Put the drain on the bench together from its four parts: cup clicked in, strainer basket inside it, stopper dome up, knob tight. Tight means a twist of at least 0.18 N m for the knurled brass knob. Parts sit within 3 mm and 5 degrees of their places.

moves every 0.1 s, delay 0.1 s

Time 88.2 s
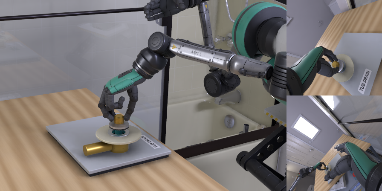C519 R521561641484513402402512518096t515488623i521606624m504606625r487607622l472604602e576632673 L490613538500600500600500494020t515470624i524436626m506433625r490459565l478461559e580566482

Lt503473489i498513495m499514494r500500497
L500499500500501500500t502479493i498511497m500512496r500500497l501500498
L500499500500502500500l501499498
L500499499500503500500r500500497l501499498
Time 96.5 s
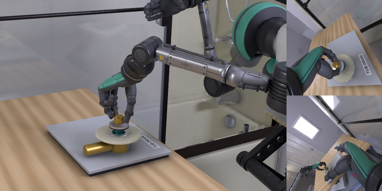C519 R521561641484513402402512518096t515488623i521606624m504606625r487607622l472604602e576632673 L489612537501600499579499438031t515476624i523431625m506430625r490459564l478460558e581570481

L501498501500451501500r500500502e501476503
L500498501500460501500r500501501
L500499501500478501500
L500501500
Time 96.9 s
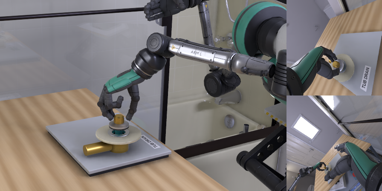C519 R521561641484513402402512518096t515488623i521606624m504606625r487607622l472604602e577632673 L490612538500600500599500488031t515476624i523431625m506430625r490459566l479461559e581564482

hold
hold
Lt500499500i500502500m500503500
L501500501t500497500i500504500m500505500
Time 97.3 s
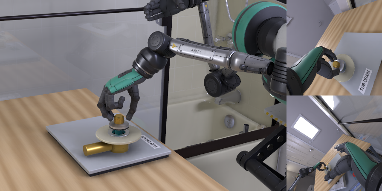C519 R521561641484513402402512518096t515488623i521606624m504606625r487607622l472604602e577632673 L490612537500600500600500494031t515476624i523431625m506430625r490460566l479461559e581563482

Lm500505500
Lt500497500i500504500m500502500
Lt500497500i500504500m500500499
Li500504500
Lt500497501i500499500
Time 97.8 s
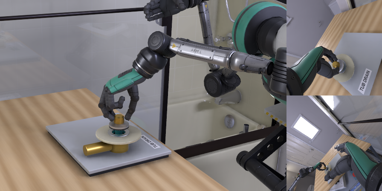C519 R521561641484513402402512518096t515488623i521606624m504606625r487607622l472604602e577632673 L490612538500600500600500494022t515471624i524435626m506433625r490460566l479461559e581563482

Lt500497501
Lt500496500m500499500
L500500500500501500500
Lt501488496i499507498m500506498r500500499l500500499
L500500500501502500500t502477491i498513496m499512496r500500497l500500497
L500499500501504500500t503467485i498517494m499516494
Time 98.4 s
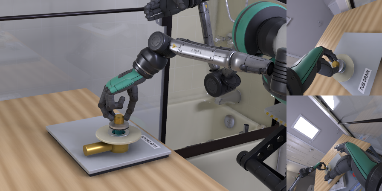C519 R521561641484513402402512518096t515488623i521606624m504606625r487607622l472604602e577632673 L490613538500600500600500493019t515468624i523435625m506433625r490460565l479461559e581564482

L500499500500508500500r500500497l501500497
L499499500500513500500t503469486i498515495r500500497l501499497
L499499500500517501500
L499499500500518501500r500500497l500499498
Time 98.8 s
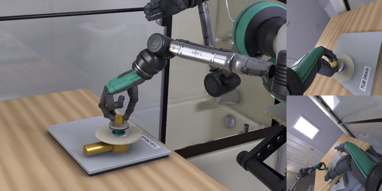C519 R521561641484513402402512518096t515488623i521606624m504606625r487607622l472604602e577632673 L490613538501600500598499482016t516467624i524437625m505434624r490460562l479461556e581565481

L500499500500518500500r500500497l500500498
L500499501500518500500e500504499
L500499501500518500500t497470487m501512495r500499498l500499498
L500499502500518500500
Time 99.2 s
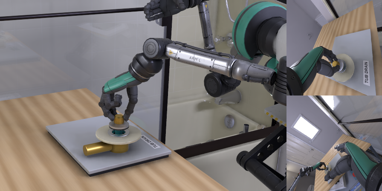C519 R521561641484513402402512518096t515488623i521606624m504606625r487607622l472604602e576632673 L490613537500600500590500456015t521466624i523436625m505436624r490460558l479460553e582568480

L500499501501517500500t495471487
L500499500501517500500t494471487r499499499l500499499
L500499500500513500500
L500499501500507500500
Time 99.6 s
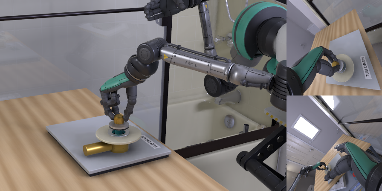C519 R521561641484513402402512518096t515488623i521606624m504606625r487607622l472604602e576632673 L490613538500600500577500436013t521465624i523439624m506435624r490459557l478459551e580571481

L499499499t493472486i499510496m500513494r500499499
hold
Lt492472487m500514494r500498499
L500500500
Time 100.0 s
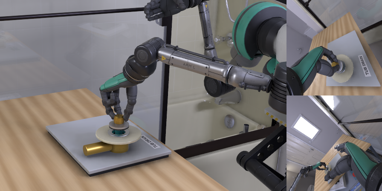C519 R521561641484513402402512518096t515488623i521606624m504606625r487607622l472604602e576632673 L490613538500600500575500434012t520465623i524441624m506435624r490458556l478458551e580572481

Lt491472487i498508497
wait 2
L498499499500501500500t493476489i499506498m500513494
L497499498t496490496i500502499m500506498
L497499498500502500500t500501500i500499500m500499500
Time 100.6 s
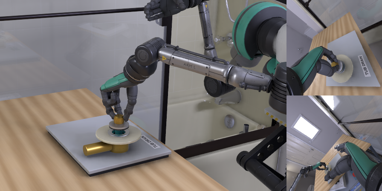C519 R521561641484513402402512518096t515488623i521606624m504606625r487607622l472604602e576632673 L490613538500600500575500434012t519465623i523441623m506435624r490457556l478458551e580572481

L498499498499502500500
L498499498499502500500t499501500i500498500m500498500
Lt498501500i500498500m500498500
Lt498504500i500495500m500495500
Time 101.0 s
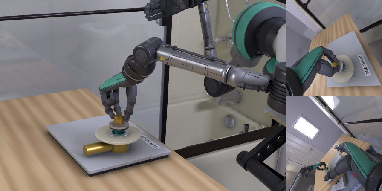C519 R521561641484513402402512518096t515488623i521606624m504606625r487607622l472604602e576632673 L490612538500600500572500431017t521468624i524439624m506433625r490457556l478458551e580572482

L500499499500500500500t495508500i500492501r500501502l500500503
Lt493509500i500491501m500498500r500502506l500501503
Lt495506500i500495501m500501500r500502504l501502506
L500500500t498501501i500499501m500502501r500502506l500501504
